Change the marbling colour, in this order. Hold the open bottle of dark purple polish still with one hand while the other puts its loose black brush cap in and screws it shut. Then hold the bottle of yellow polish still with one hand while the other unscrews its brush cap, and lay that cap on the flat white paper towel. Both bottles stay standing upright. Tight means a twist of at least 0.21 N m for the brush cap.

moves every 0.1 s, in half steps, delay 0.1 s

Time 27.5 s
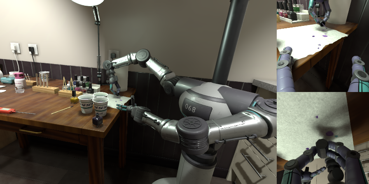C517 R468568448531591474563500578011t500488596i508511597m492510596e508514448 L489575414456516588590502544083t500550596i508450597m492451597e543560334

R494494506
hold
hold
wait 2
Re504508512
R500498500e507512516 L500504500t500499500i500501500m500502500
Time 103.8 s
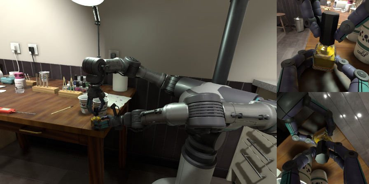C517 R462562368500600501429500429011t500486596i508509597m492509597e490524415 L464573367405524521522500598025t500520595i508484596m492484596e542537326

hold
hold
hold
hold
hold
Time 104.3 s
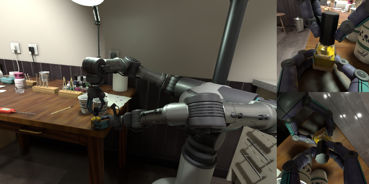C517 R462562368500600501429500429011t500486596i508509597m492509597e490524415 L464573367405524521522500598025t500520595i508484596m492484596e542537326

hold
hold
hold
hold
hold
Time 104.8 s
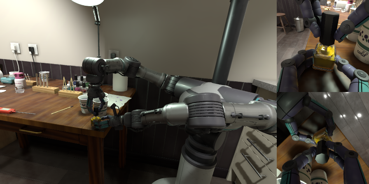C517 R462562368500600501429500429011t500486596i508509597m492509597e490524415 L464573367405524521522500598025t500520595i508484596m492484596e542537326

hold
hold
hold
hold
hold
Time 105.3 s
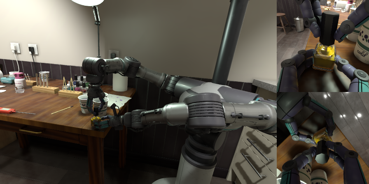C517 R462562368500600501429500429011t500486596i508509597m492509597e490524415 L464573367405524521522500598025t500520595i508484596m492484596e542537326

hold
hold
hold
hold
hold
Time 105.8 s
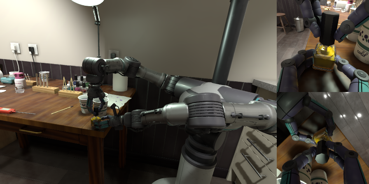C517 R462562368500600501429500429011t500486596i508509597m492509597e490524415 L464573367405524521522500598025t500520595i508484596m492484596e542537326

hold
hold
hold
hold
hold
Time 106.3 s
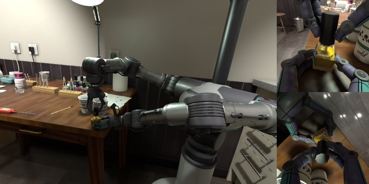C517 R462562368500600501429500429011t500486596i508509597m492509597e490524415 L464573367405524521522500598025t500520595i508484596m492484596e542537326

hold
hold
hold
hold
hold
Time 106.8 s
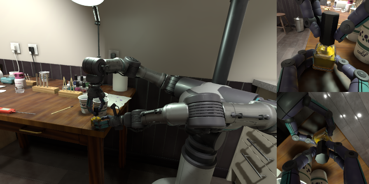C517 R462562368500600501429500429011t500486596i508509597m492509597e490524415 L464573367405524521522500598025t500520595i508484596m492484596e542537326

hold
hold
hold
hold
hold
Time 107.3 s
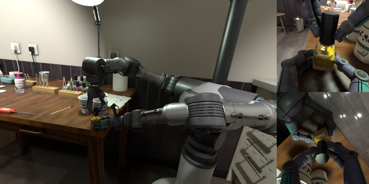C517 R462562368500600501429500429011t500486596i508509597m492509597e490524415 L464573367405524521522500598025t500520595i508484596m492484596e542537326

hold
hold
hold
hold
hold
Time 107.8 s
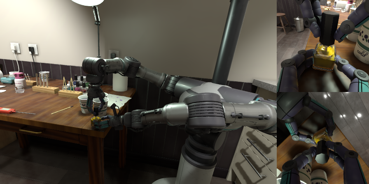C517 R462562368500600501429500429011t500486596i508509597m492509597e490524415 L464573367405524521522500598025t500520595i508484596m492484596e542537326

hold
hold
hold
hold
hold
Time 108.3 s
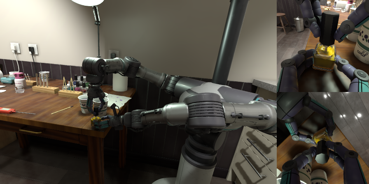C517 R462562368500600501429500429011t500486596i508509597m492509597e490524415 L464573367405524521522500598025t500520595i508484596m492484596e542537326

Lt500464477m500531481
hold
hold
hold
hold
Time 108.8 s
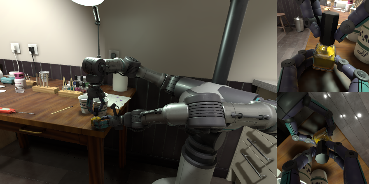C517 R462562368500600501429500429011t500486596i508509597m492509597e490524415 L464573367405524521522500598025t500520595i508484596m492484596e542537326

hold
hold
hold
hold
hold
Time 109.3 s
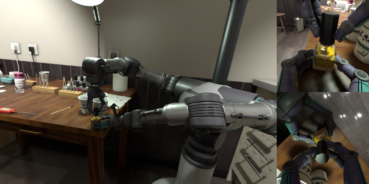C517 R462562368500600501429500429011t500486596i508509597m492509597e490524415 L464573367405524521522500598025t500520595i508484596m492484596e542537326

hold
hold
hold
hold
hold
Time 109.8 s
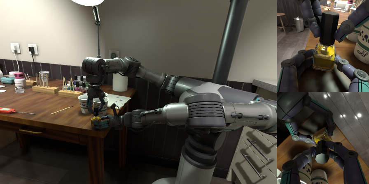C517 R462562368500600501429500429011t500486596i508509597m492509597e490524415 L464573367405524521522500598025t500520595i508484596m492484596e542537326

hold
hold
hold
hold
hold
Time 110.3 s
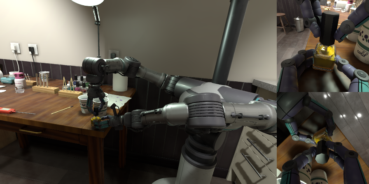C517 R462562368500600501429500429011t500486596i508509597m492509597e490524415 L464573367405524521522500598025t500520595i508484596m492484596e542537326

hold
hold
hold
hold
hold
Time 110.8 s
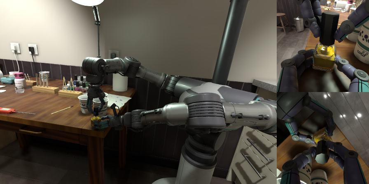C517 R462562368500600501429500429011t500486596i508509597m492509597e490524415 L464573367405524521522500598025t500520595i508484596m492484596e542537326

hold
hold
hold
hold
hold
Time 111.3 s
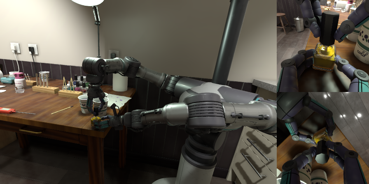C517 R462562368500600501429500429011t500486596i508509597m492509597e490524415 L464573367405524521522500598025t500520595i508484596m492484596e542537326

hold
hold
hold
hold
hold
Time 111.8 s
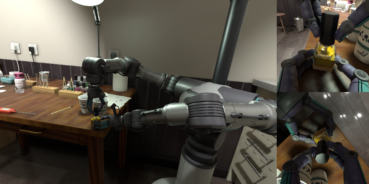C517 R462562368500600501429500429011t500486596i508509597m492509597e490524415 L464573367405524521522500598025t500520595i508484596m492484596e542537326

hold
hold
Ri500490496m500486493
hold
hold
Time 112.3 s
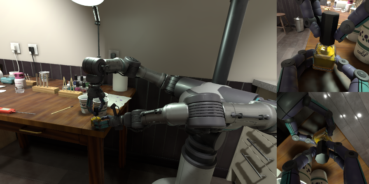C517 R462562368500600501429500429011t500486596i508509597m492508597e490524415 L464573367405524521522500598025t500520595i508484596m492484596e542537326

hold
hold
hold
hold
hold
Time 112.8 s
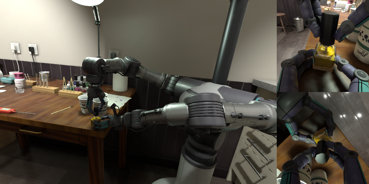C517 R462562368500600501429500429011t500486596i508509597m492508597e490524415 L464573367405524521522500598025t500520595i508484596m492484596e542537326

hold
hold
hold
hold
hold
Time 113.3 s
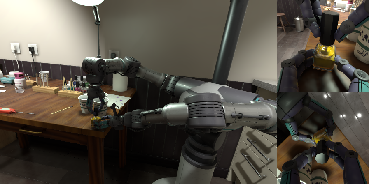C517 R462562368500600501429500429011t500486596i508510597m492508597e490524415 L464573367405524521522500598025t500520595i508484596m492484596e542537326

hold
hold
hold
hold
hold
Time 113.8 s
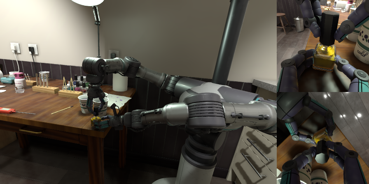C517 R462562368500600501429500429011t500486596i508510597m492508597e490524415 L464573367405524521522500598025t500520595i508484596m492484596e542537326

hold
hold
hold
hold
hold
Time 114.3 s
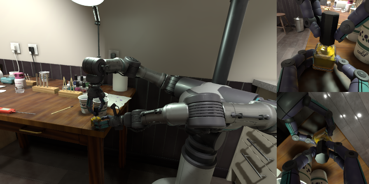C517 R462562368500600501429500429011t500486596i508510597m492508597e490524415 L464573367405524521522500598025t500520595i508484596m492484596e542537326

hold
hold
hold
hold
hold
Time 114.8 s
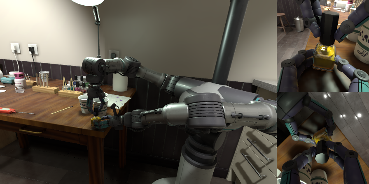C517 R462562368500600501429500429011t500486596i508510597m492508597e490524415 L464573367405524521522500598025t500520595i508484596m492484596e542537326

hold
hold
hold
hold
hold
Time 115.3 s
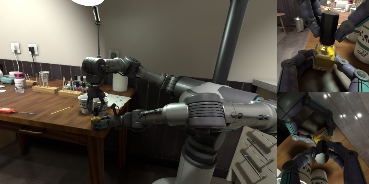C517 R462562368500600501429500429011t500486596i508510597m492508597e490524415 L464573367405524521522500598025t500520595i508484596m492484596e542537326

hold
hold
hold
hold
hold
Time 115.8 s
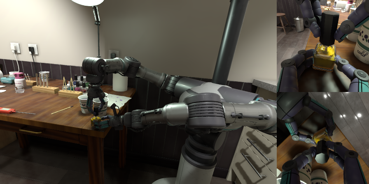C517 R462562368500600501429500429011t500486596i508510597m492508597e490524415 L464573367405524521522500598025t500520595i508484596m492484596e542537326

hold
hold
Lt500464478i500530481m500531479
hold
hold
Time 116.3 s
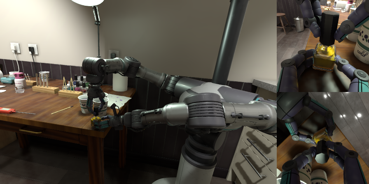C517 R462562368500600501429500429011t500486596i508509597m492508597e490524415 L464573367405524521522500598025t500521595i508485596m492484596e542537326

hold
hold
Li500530482m500530481
hold
hold
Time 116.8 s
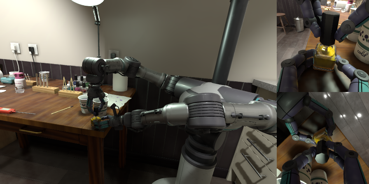C517 R462562368500600501429500429011t500486596i508509597m492508597e490524415 L464573367405524521522500598025t500521595i508485595m492484595e542537326

hold
hold
hold
hold
hold
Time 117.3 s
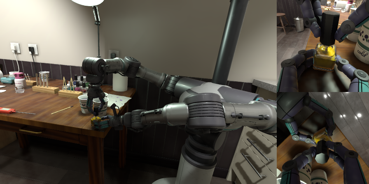C517 R462562368500600501429500429011t500486596i508509597m492508597e490524415 L464573367405524521522500598025t500521595i508485595m492484595e542537326

hold
hold
hold
hold
hold
